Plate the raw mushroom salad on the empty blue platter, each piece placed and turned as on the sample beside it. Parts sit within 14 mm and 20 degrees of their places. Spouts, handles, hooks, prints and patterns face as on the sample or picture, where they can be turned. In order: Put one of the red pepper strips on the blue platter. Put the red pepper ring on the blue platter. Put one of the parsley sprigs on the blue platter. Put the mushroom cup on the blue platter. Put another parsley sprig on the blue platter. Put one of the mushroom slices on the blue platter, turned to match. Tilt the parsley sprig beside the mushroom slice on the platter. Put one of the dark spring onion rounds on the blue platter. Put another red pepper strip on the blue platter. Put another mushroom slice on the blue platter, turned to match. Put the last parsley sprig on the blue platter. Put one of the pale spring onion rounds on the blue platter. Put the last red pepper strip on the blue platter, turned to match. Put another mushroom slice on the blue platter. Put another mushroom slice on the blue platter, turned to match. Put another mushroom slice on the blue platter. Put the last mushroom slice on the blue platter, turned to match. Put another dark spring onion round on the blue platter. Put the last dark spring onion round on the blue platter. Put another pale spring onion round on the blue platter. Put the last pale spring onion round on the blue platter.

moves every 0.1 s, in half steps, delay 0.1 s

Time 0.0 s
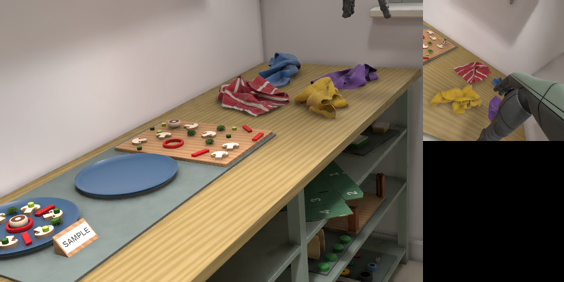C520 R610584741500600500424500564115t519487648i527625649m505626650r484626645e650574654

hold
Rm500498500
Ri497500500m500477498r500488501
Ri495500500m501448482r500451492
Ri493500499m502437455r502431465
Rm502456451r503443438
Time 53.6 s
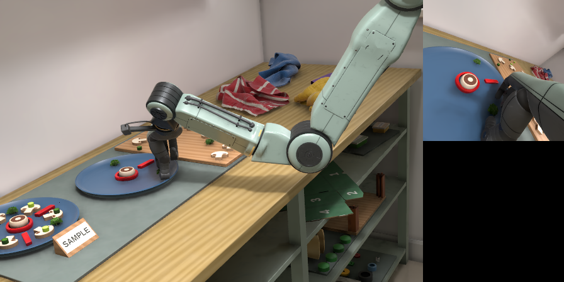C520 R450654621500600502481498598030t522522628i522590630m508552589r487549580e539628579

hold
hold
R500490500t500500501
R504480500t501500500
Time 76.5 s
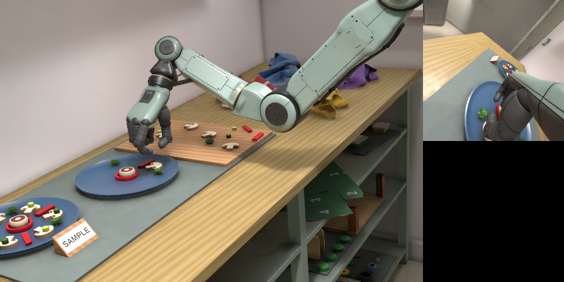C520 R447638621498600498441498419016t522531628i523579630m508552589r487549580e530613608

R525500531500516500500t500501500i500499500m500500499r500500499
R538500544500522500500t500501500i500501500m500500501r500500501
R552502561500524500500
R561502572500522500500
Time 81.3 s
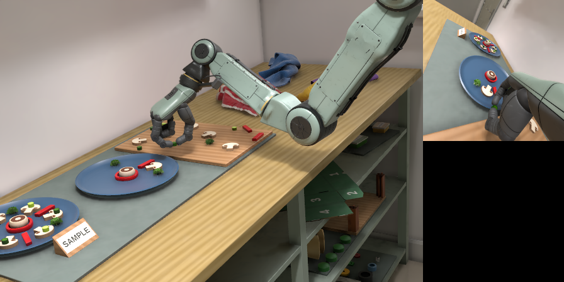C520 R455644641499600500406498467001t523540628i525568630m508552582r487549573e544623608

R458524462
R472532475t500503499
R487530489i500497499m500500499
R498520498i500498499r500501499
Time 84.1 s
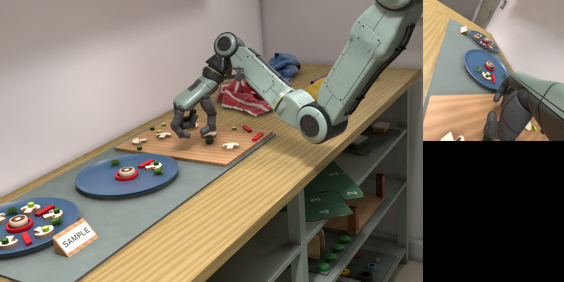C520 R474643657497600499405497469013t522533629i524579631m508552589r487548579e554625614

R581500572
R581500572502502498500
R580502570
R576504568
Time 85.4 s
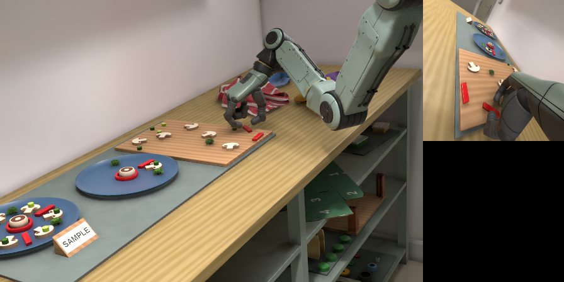C520 R508649686498600500404498470013t522533629i524579631m508552589r487548579e568623626

R500522500t500505500i500495500
R500520500i500495500
R500510502i500495500
Rt500502500i501495500
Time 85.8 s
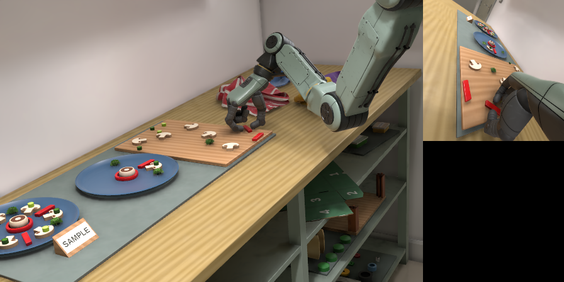C520 R508653686498600500404498470007t522537629i524575631m508552589r487548579e568623625

R500502500i501495500
Rt500502500i501495500
Rt500503500i500497500
Rt500500499i499500500
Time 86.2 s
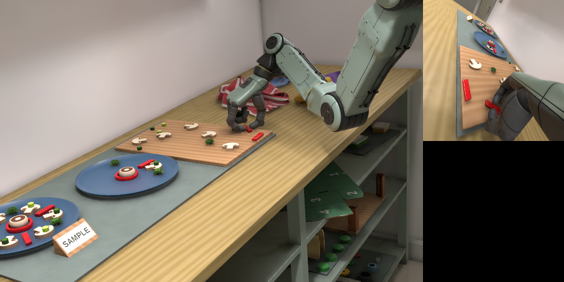C520 R508653686498600500404498471002t522539629i525569630m508552589r487548579e568623625

Rt500502499i500498499m500500498r500500498
Rm500500496r500500496
R500500500t501503499i501497499
R500492500m500500496r500500497
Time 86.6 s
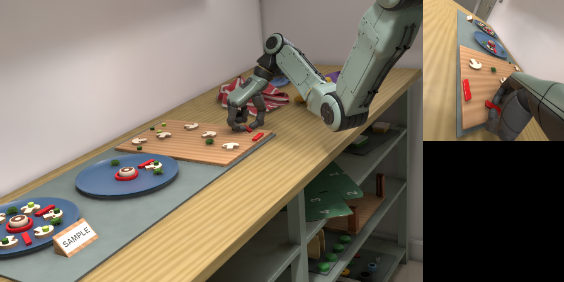C520 R508653686498600500404498471002t522539629i525568630m508552586r487548576e568623625

R498482498m500500496r500500497
R491468491t500503499i500497499r500501497
R482460478m500501497
R464464458498498500500
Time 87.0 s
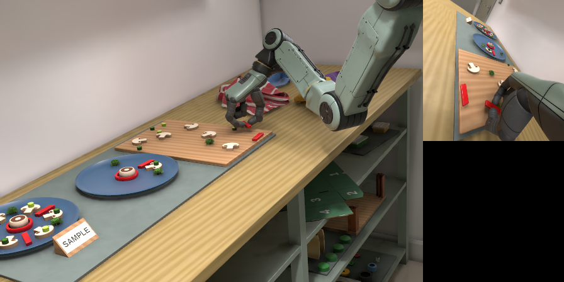C520 R507648685498600500404498471001t522540629i525568630m508552582r487549573e568623626

R446476440r500501499
R435488427500498500500
R429496421500496500500
R426500416
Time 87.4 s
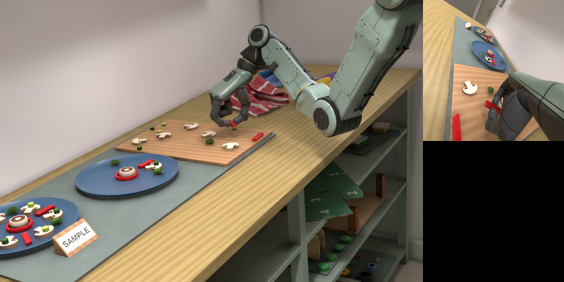C520 R494643671498600500405498469002t522540629i525568630m508553580r487550572e563624621

R426500416500498502500
R426500416500498502500
R426500418
R428500419500498500500
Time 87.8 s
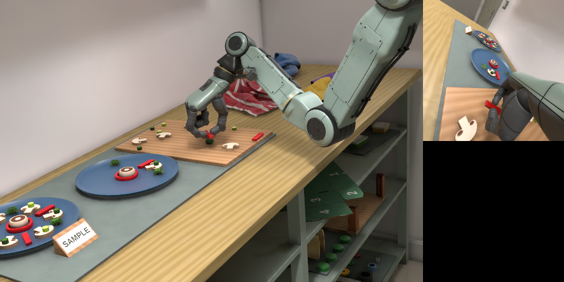C520 R478644653498600500405498467002t522540629i525568630m508553580r487550572e557627612

R428500417500496502500
R426500416
R428498419498498502500
R428498419
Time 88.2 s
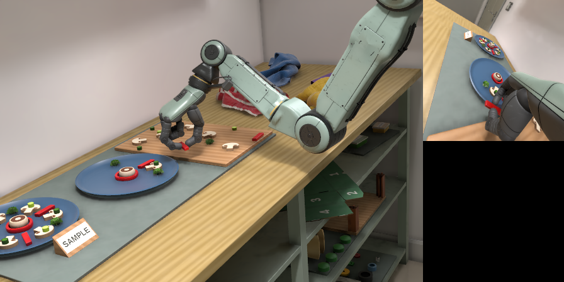C520 R461644635498600500406498466002t522540629i525568630m508553580r487550572e550627605

R426500418500498502500
R426500418500496502500
R429502421
R437510429500498502500
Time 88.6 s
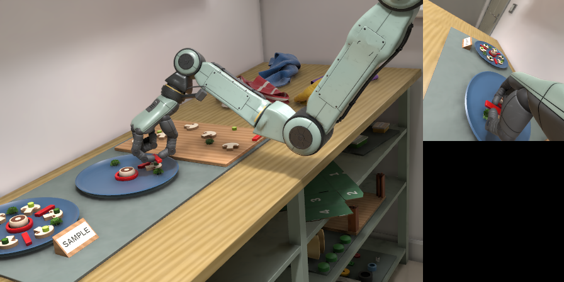C520 R443644615498600499407498464002t522540629i525568630m508553580r487550572e540624597

R450522441
R466534460500498502500
R480540480
R493534493
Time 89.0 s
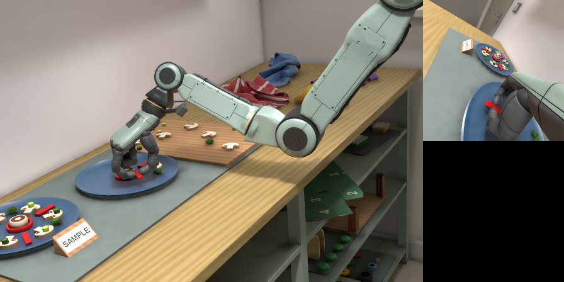C520 R435649605498600499407498462002t522540629i525568630m508553580r487550572e537624593

R498522498
R500510500
R502502500500500500500
R502500502
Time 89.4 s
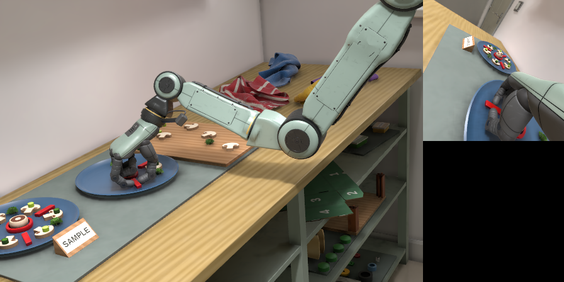C520 R434653605498600499407497462002t522540629i525568630m508553580r487550572e537624592

hold
hold
hold
Rt500501499i500499499
R500502500t500501500i500499500
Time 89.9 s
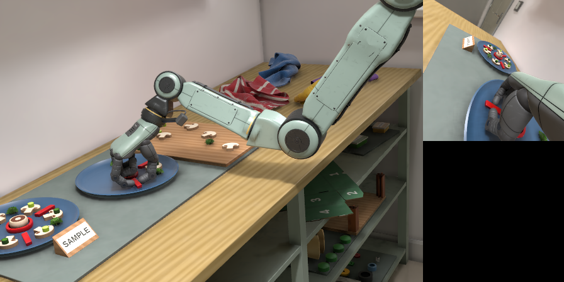C520 R434653605498600499407498462002t522540629i524568630m508553580r487550572e538624592

Rt500499500i500501500
hold
R500498500t500499500i500501500
R500496500t500498500i500502500
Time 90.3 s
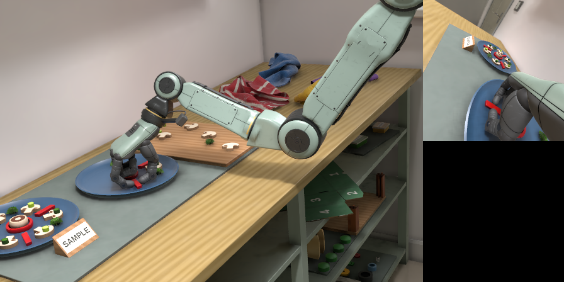C520 R434654605498600499407498462004t522538629i524569631m508553580r487550572e538624592

R500488500t500495500i499506500m500500501
R502478502500502500500t500492501i498510500m500499505r500499504
R509466515500506500500t500491501i498511500m500499506r500499506
R519460530500510500500t500490500i499511499m500500506r500499506
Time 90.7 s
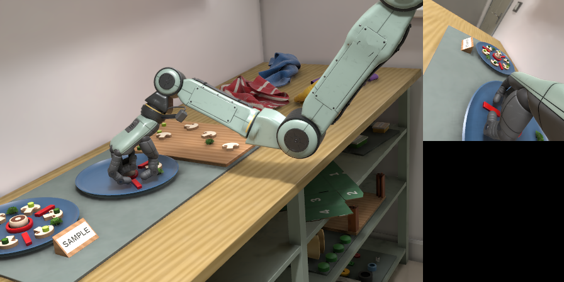C520 R435650606498600499407498464014t522532629i523578631m508552583r487549574e537624592

R533466553500516500500t499490502i499510499m500500504r500499504
R545480573500520500500t499494501i499507500m500500503
R550492583500522500500t500499499
R552498585500522498500
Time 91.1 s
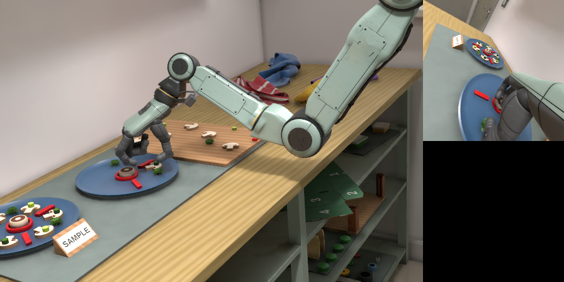C520 R443644618497600500403497476030t521522631i522589630m508552589r487548579e540625596

R552500583500522498500
R552502583500522498500
R550500583500522500500
R550500583500522500500
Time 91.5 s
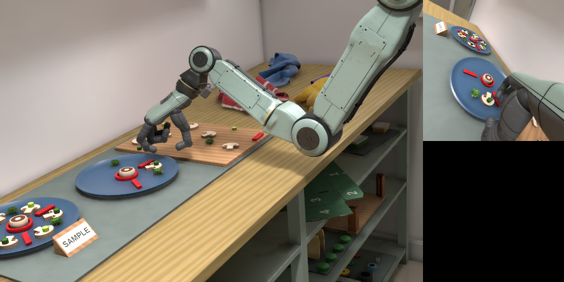C520 R454644637497600500400497493029t522523629i522590630m508552589r487548579e547627601

R552500583502522498500r500500501
R552500583502524498500
R552500583500524500500
R550502583500522500500
